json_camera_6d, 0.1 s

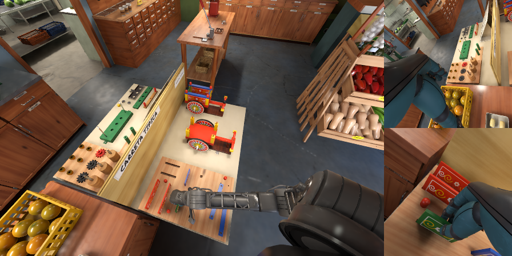R -74 407 784, 2 59 81, -95 -23 20, 3, tips 15 37 125, 24 55 126, 7 55 126, -10 40 66. L -463 310 102, 0 58 82, 33 77 -55, 96, tips 15 12 123, 21 -106 124, 4 -106 125, -13 -107 122. Base. Head -48 55. Camera 1805, 0 -58 -81
{"right": {"position": [-0.074, 0.407, 0.784], "rotation": [-0.306, 0.776, -0.552, -0.952, -0.234, 0.199], "gripper": 0.003, "thumb": [0.015, 0.037, 0.125], "index": [0.024, 0.055, 0.126], "middle": [0.007, 0.055, 0.126], "ring": [-0.010, 0.040, 0.066]}, "left": {"position": [-0.463, 0.310, 0.102], "rotation": [0.944, -0.271, 0.188, 0.329, 0.770, -0.546], "gripper": 0.096, "thumb": [0.015, 0.012, 0.123], "index": [0.021, -0.106, 0.124], "middle": [0.004, -0.106, 0.125], "ring": [-0.013, -0.107, 0.122]}, "base": [0.000, 0.000, 0.000], "head": [-0.830, 0.952]}

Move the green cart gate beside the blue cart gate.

{"right": {"position": [-0.074, 0.406, 0.783], "rotation": [-0.306, 0.776, -0.552, -0.952, -0.234, 0.199], "gripper": 0.000, "thumb": [0.017, 0.056, 0.117], "index": [0.022, 0.047, 0.122], "middle": [0.006, 0.047, 0.121], "ring": [-0.010, 0.040, 0.063]}, "left": {"position": [-0.463, 0.310, 0.102], "rotation": [0.944, -0.271, 0.188, 0.329, 0.770, -0.546], "gripper": 0.096, "thumb": [0.015, 0.012, 0.123], "index": [0.021, -0.106, 0.124], "middle": [0.004, -0.106, 0.125], "ring": [-0.013, -0.107, 0.122]}, "base": [0.000, 0.000, 0.000], "head": [-0.830, 0.953]}
